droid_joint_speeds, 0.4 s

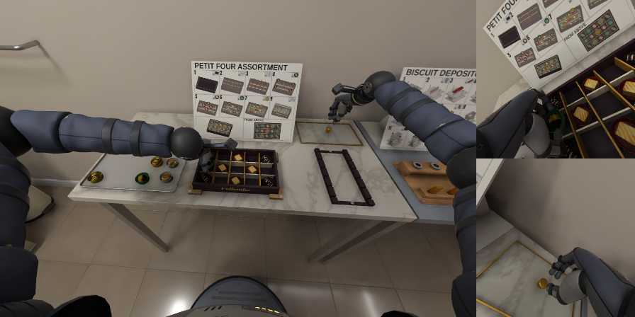R joints 84 42 -78 54 72 -57 16, 741 -377 76, 1 0 -100, 100 -3 1, 14, tips 15 32 124, 24 62 125, 7 61 125, -10 40 66, -21 39 59. L joints 98 40 -108 122 50 -76 95, 508 125 40, 0 0 -100, -100 -9 0, 24, tips 16 -20 106, 16 -74 107, 6 -45 65, -10 -43 57, -21 -41 52. Torso joints 631. Base. Head 2 48. Camera 129 3 491, 67 3 -74, 4 -100 0

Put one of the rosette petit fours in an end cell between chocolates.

[0.00, 0.00, 0.00, 0.00, 0.00, 0.00, 0.00, 0.85, 0.000, 0.000, 0.000, 0.000, 0.000, 0.000, 0.000, 0.000, 0.000, 0.000, 0.000, 0.000, 0.000, 0.000, 0.000, -0.05, -0.03, -0.01, 0.00, -0.05, -0.08, 0.13, 0.91, 0.000, 0.000, 0.000, 0.000, 0.000, 0.000, 0.000, 0.000, 0.000, 0.000, 0.000, 0.000, 0.000, 0.000, 0.000, 0.000, 0.000, 0.000, 0.000, 0.00, 0.00]
